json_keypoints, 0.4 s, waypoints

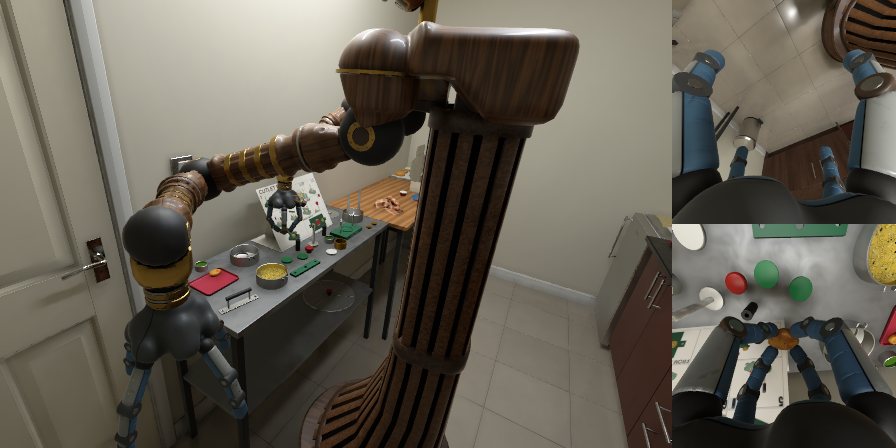R 542 -287 129, 0 0 -100, 90 44 0, 33, tips 0 -26 179, 26 0 178, 0 26 178, -27 0 178. L 289 587 240, 0 0 -100, 0 -100 0, 195, tips 0 110 179, 110 0 179, 0 -110 179, -110 0 179. Base. Camera -58 900 731, 27 -88 -40, -94 -32 6
{"right": {"points": [541.4, -287.1, 248.6, 517.9, -298.2, 128.5, 565.4, -275.1, 128.7], "thumb": [0.0, -26.1, 178.6], "index": [25.9, -0.1, 178.1], "middle": [0.2, 26.3, 178.2], "ring": [-26.6, 0.2, 177.9]}, "left": {"points": [289.2, 587.0, 359.9, 288.9, 479.4, 239.9, 289.0, 694.8, 239.9], "thumb": [0.0, 109.7, 178.8], "index": [109.8, 0.0, 178.8], "middle": [0.0, -109.8, 178.8], "ring": [-109.8, 0.0, 178.8]}, "base": [0.0, 0.0, 0.000]}

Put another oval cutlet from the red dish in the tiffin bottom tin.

{"right": {"points": [491.3, -424.0, 272.8, 469.4, -434.7, 152.7, 513.8, -412.6, 152.9], "thumb": [0.0, -25.0, 177.3], "index": [24.6, -0.1, 177.0], "middle": [0.0, 24.4, 177.5], "ring": [-24.9, 0.2, 177.3]}, "left": {"points": [289.0, 586.3, 360.4, 288.7, 478.8, 240.2, 288.8, 694.2, 240.6]}, "base": [0.0, -0.2, 0.000]}
